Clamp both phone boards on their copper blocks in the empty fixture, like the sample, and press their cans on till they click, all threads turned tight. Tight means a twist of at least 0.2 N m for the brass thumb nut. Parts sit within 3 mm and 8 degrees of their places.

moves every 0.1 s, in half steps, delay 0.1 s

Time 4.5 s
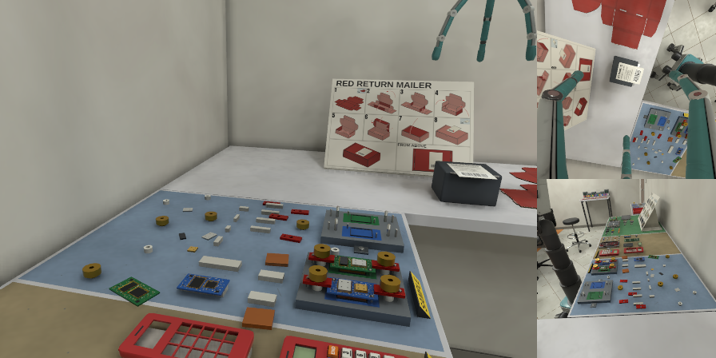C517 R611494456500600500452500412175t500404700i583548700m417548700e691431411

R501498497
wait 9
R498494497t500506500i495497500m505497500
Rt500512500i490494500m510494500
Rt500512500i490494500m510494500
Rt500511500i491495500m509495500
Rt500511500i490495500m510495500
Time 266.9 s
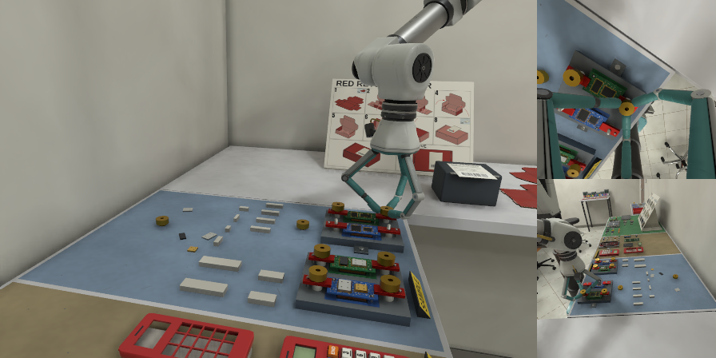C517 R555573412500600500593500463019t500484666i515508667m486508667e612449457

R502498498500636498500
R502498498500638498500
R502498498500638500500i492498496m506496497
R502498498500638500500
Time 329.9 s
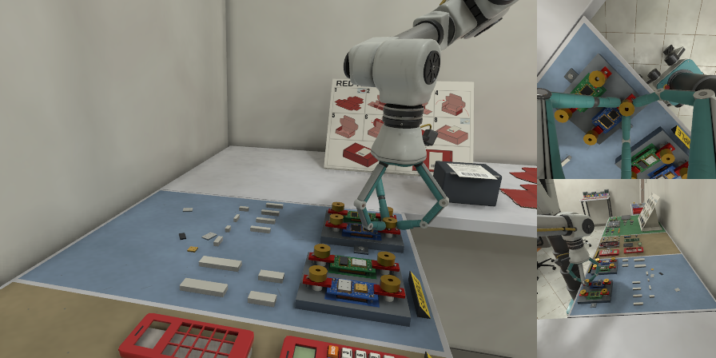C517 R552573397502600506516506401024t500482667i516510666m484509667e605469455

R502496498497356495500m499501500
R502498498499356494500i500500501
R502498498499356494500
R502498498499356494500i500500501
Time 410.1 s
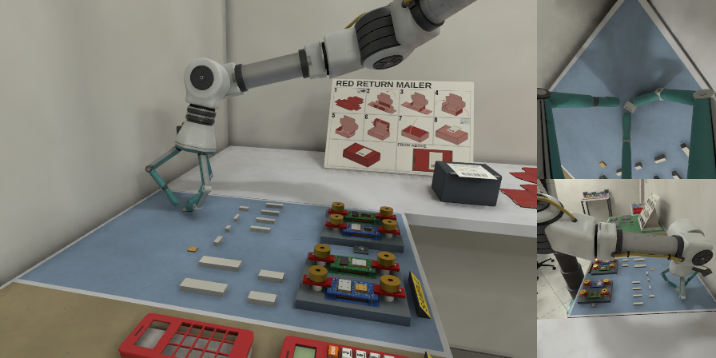C517 R452580430481597488597521511025t500481668i517509667m484509668e553487437

R502502498t500505500i496498501m504497500
R502500498t500505500m504497500
Rt500505500i497498501m504497500
R503498497t500501499i499500501m502499499
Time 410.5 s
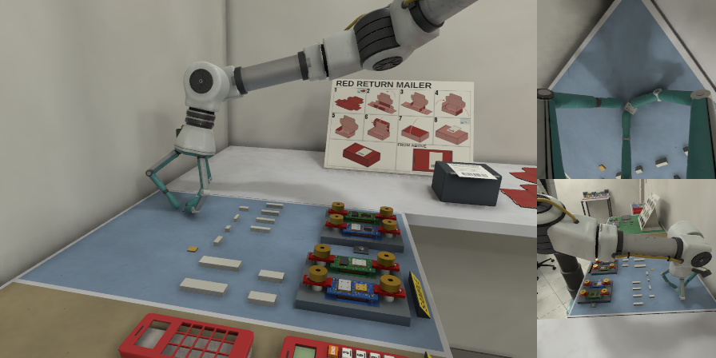C517 R452580430480597488597521511016t500486668i513507666m487507668e553487437

Rt500502498i497499499m505498497
R506500499i496499498m505499496
Rt500502498
R506498499500502500500t500501499
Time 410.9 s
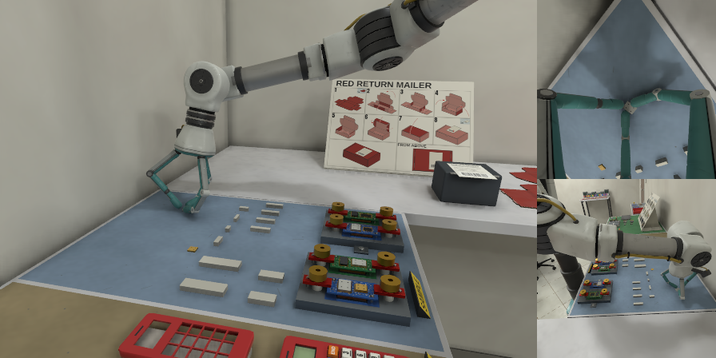C517 R452580430480597488597521511014t500489666i514506666m487505667e553487437

R504494499i496500499
R503490497
R503484497m505499498
R502480498
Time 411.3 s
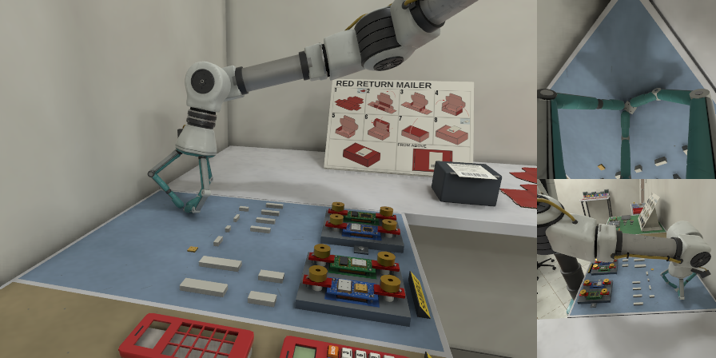C517 R453580430481597488597521510013t500489665i514506666m487505667e554487438

R502474498
R502472498
R502472498
R502476498
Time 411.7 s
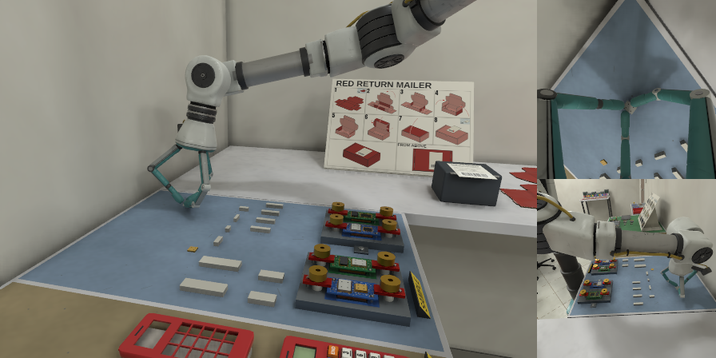C517 R453576430480597488597521510013t500489665i514506667m488505667e555485439

hold
R502490498
hold
hold
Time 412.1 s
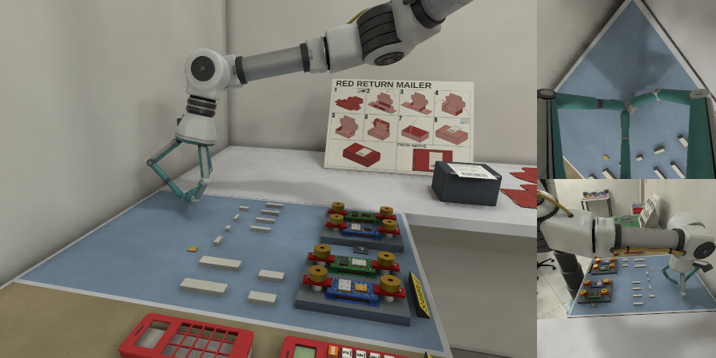C517 R453574430480597488597521510013t500489665i514506667m488505667e555485439

hold
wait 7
R511492495
R523484493500502500500
R551468488500504500500
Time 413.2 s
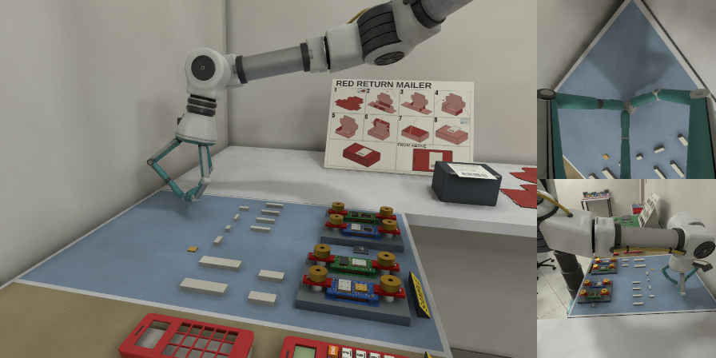C517 R454574430480597488597521510013t500489665i514506667m488505667e556484440

R578454484500506500500
R604448480500510500500
R618448477500512500500
R628464475500512498500
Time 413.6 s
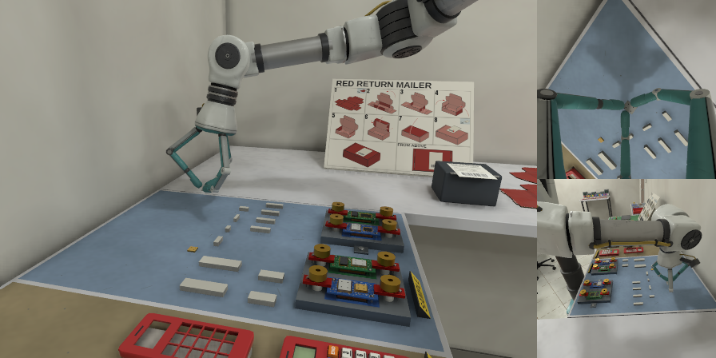C517 R468566427479597490598521505013t500489665i514506667m488505667e570479448

R632476474500512498500
R635490473500512498500
R635494473500512498500
R637498473498514498500
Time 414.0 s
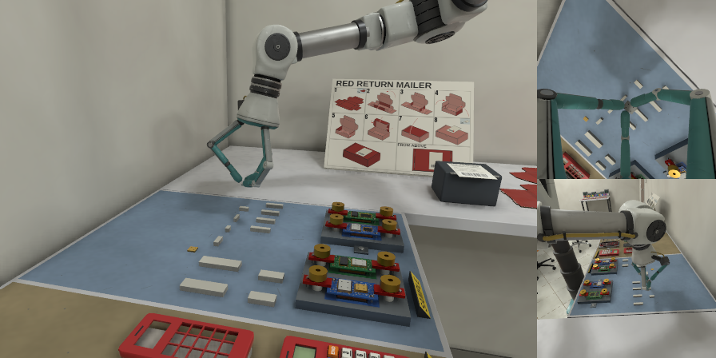C517 R490564424479597492598521498013t500489665i514506667m488505667e588471455

R637500473498514498500
R637500473498514498500
R637500473500512498500
R635502473500512498500
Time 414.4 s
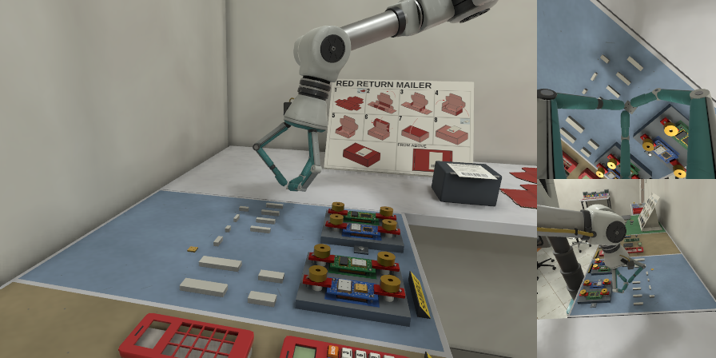C517 R510564420478597493597521491013t500489665i514506667m488505667e600462457

R633506472500512498500
R623516474498512498500
R612524477498510500500
R594532481498510500500
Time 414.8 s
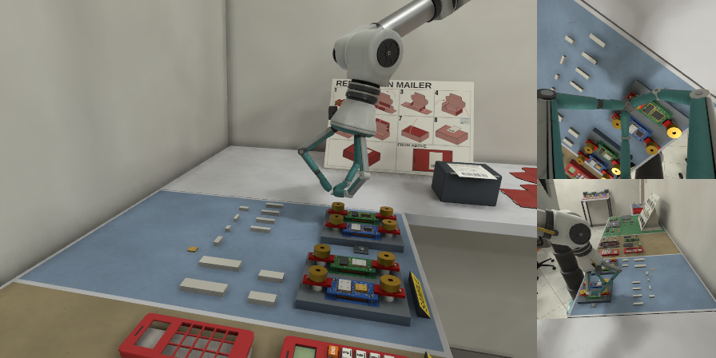C517 R531566417478597494596521484013t500489665i514506667m488505667e612449457

R575534485
R549528489500504498500
R529520491
hold
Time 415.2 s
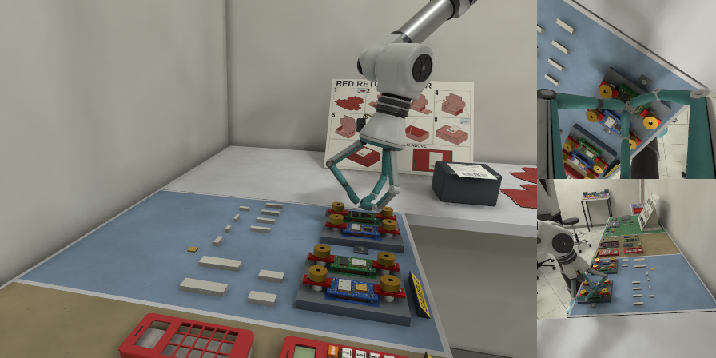C517 R543571415477597494596521480013t500489665i514506667m488505667e616443456

R505506495
hold
hold
hold
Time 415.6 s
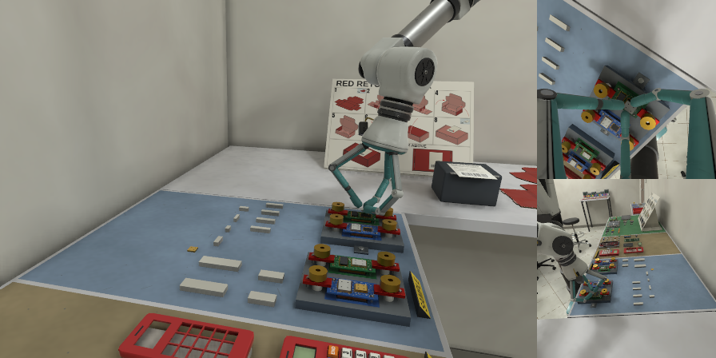C517 R544573415478597494596520480013t500489665i514506667m488505667e615444456

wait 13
R503502495500502502500
R503504495
R503506495
R501506496
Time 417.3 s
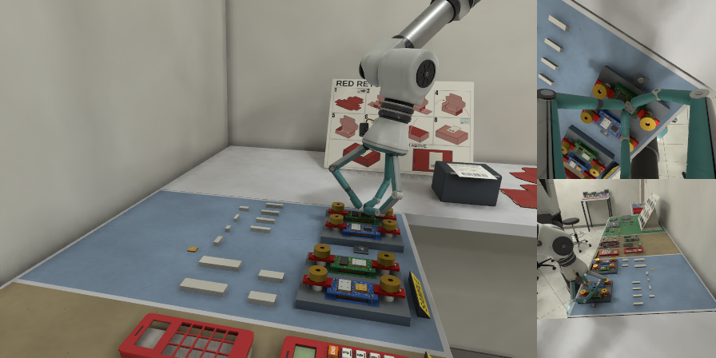C517 R544573414477597494596521480013t500489665i514506667m488505667e615444456

R502506498
R502506498
hold
hold
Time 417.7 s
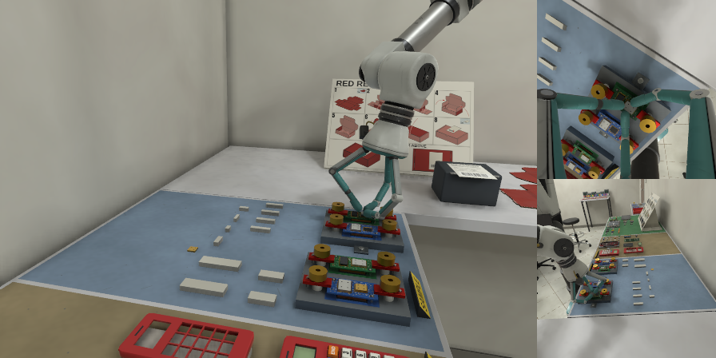C517 R544575414477597495596521479013t500489665i514506666m487505667e615445457

R502500498t500498501i497500500m503501499
Rt500496502i500502501m500503500
Rt500494502i501502501m498504500
Ri502502501
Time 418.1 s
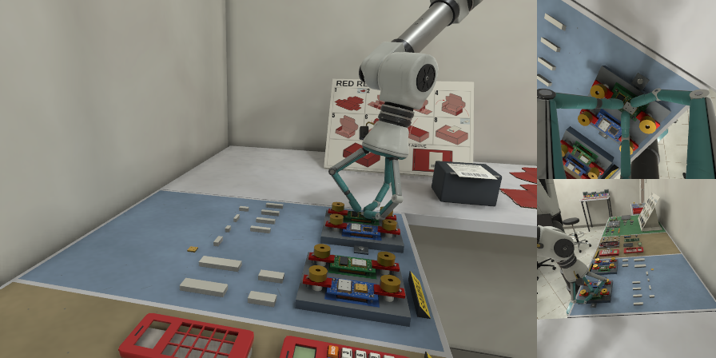C517 R544575414477597495596521479017t500486667i513507667m487507667e615445457

R501496496i502502501m498502500
Ri502502501
R501492496i502502501
R502488498i501502501
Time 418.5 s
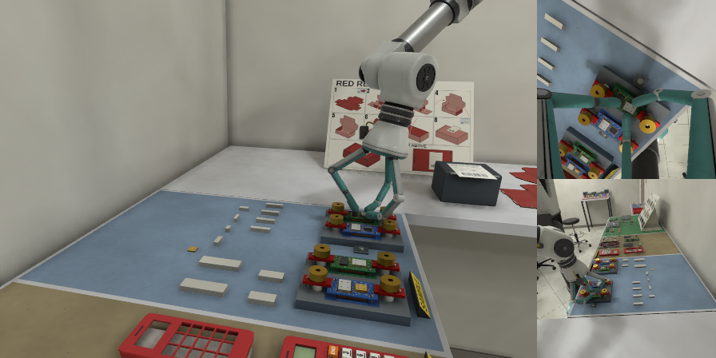C517 R544575414477597495596521479022t500483667i515508667m485509667e615445457

R502486498i500501500
R502488498i499500500
hold
R501494496
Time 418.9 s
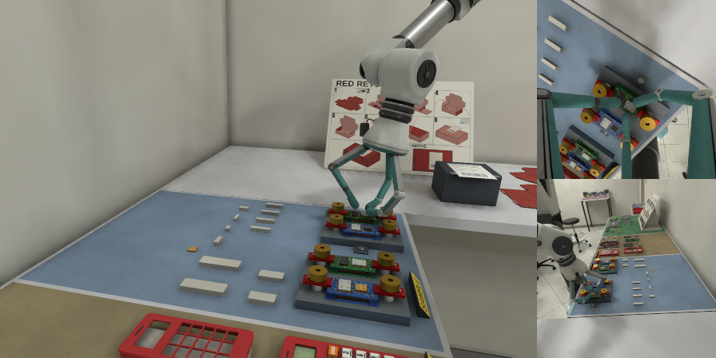C517 R544573414477597495596521479022t500483667i515510668m485509667e615444456

Ri500499500
hold
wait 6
R503498495501502496500t500505500i496498500m504498500
R503498495501504494500
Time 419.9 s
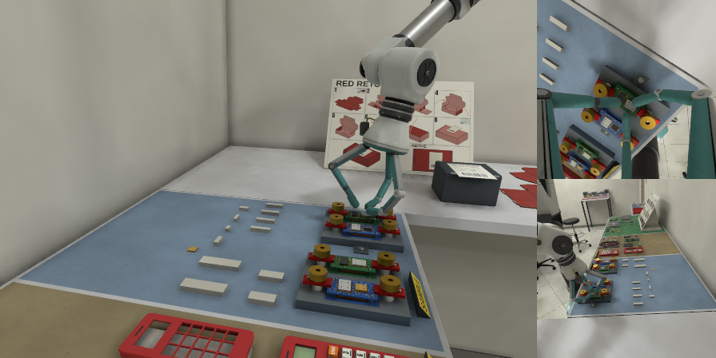C517 R544573414478597495596521479020t500484667i515508668m485509667e615444456

R503500495503508485500i496498500m504498500
R505500497503512479500t500505500i496498500m504498500
R505500497504516472500i496498500m504497500
R505500497505516470500t500505500i496497500m504497500
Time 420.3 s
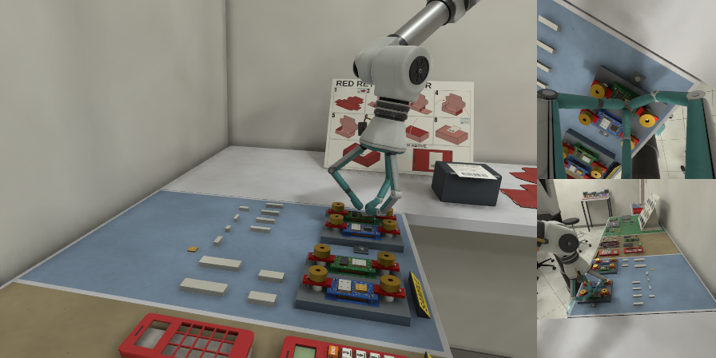C517 R545573414488599497596511474007t500491667i509505668m491506667e613448457

R505504495505514476500t500505500i496497500m504497500
R503508495504510483500i496497500m504498500
R503514497t500504500i495498500m504498500
R503518497t500501499i498499499m501499499
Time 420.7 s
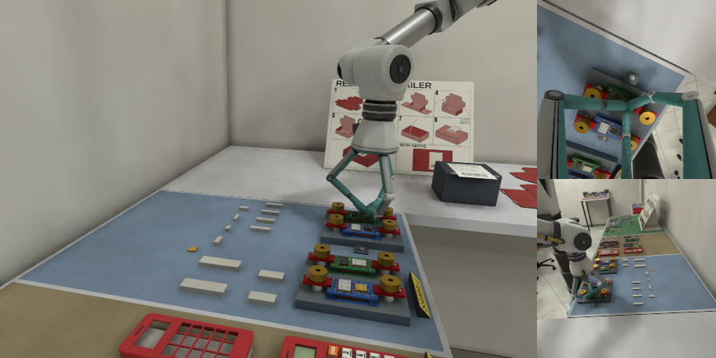C517 R546574414498600500595501468000t500495668i506503668m494503668e610454457

R503522497t500503498i496498497m503498498
R503528497t500510493i487492491m513492491
R503532497t500518488i479487484m521487484
R504534499t500521486i475485481m525485481
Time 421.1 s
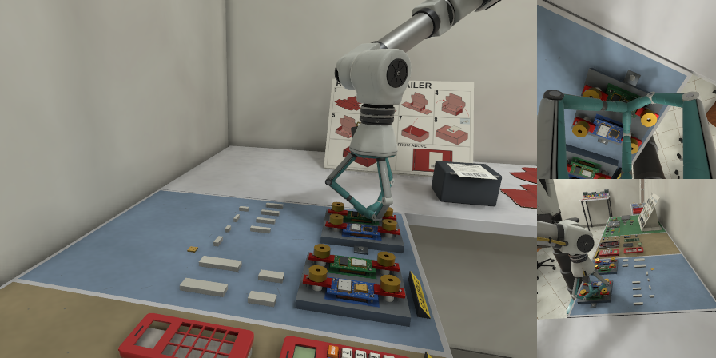C517 R546576414499600500594501467000t500497663i504503664m495503664e608456457

Ri475485483m525485483
hold
R506530499t500519489i475485485m524485485
hold
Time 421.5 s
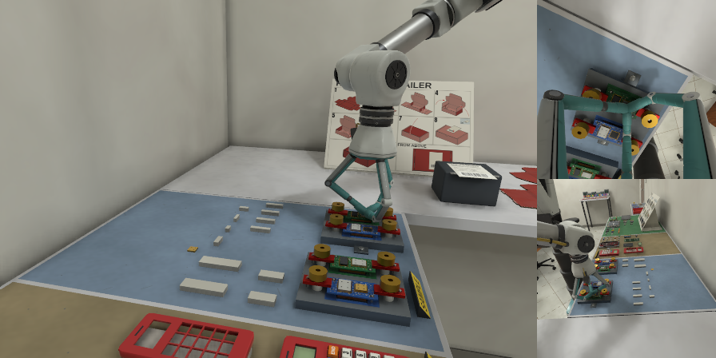C517 R546576414500600500594500467000t500498662i505504663m495504663e608457457

hold
R506524499
R506516499
R506496499
R502472498500502500500t500518489i476485485
R486446491502510500500t500511493i483490490m517490490
